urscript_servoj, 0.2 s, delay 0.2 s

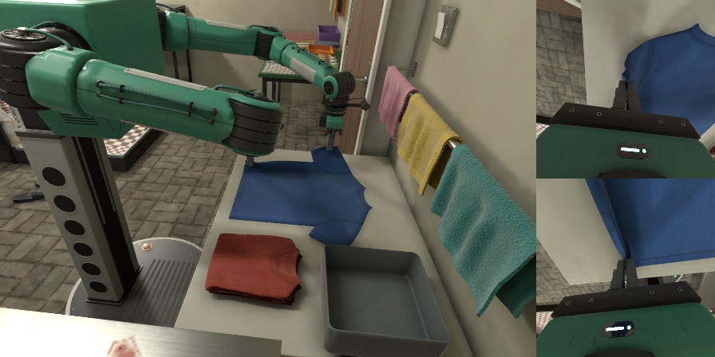R joints 80 2 -105 102 -104 73 -77, 408 124 38, 0 7 -100, 0 -100 -7, 4. L joints 80 31 -91 82 79 -86 52, 665 180 86, 0 8 -100, 0 -100 -8, 3. Torso joints 629. Base. Camera 547 -779 571, -7 83 -55, 99 10 3
servoj([1.3977, 0.0427, -1.8366, 1.7822, -1.8198, 1.2738, -1.3451]) # right
rq_move(246) # right
servoj([1.3981, 0.5407, -1.5954, 1.4368, 1.3817, -1.4978, 0.9105]) # left
rq_move(247) # left
set_torso([0.629])
set_base([0.000, 0.000, 0.0000])

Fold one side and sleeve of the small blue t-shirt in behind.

servoj([1.3941, 0.1209, -1.8202, 1.8566, -1.8508, 1.2170, -1.3465]) # right
rq_move(255) # right
servoj([1.4523, 0.4403, -1.6236, 1.4117, 1.3850, -1.5751, 0.9838]) # left
rq_move(241) # left
set_base([0.000, 0.000, 0.0006])
